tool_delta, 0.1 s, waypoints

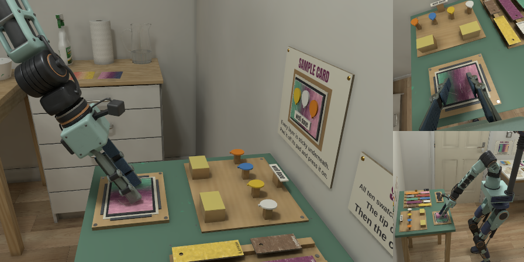R -136 397 602, 48 87 7, 15 0 -99, 48. Camera 428, 0 41 91, 100 -1 0

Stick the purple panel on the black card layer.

R520500479501500499500
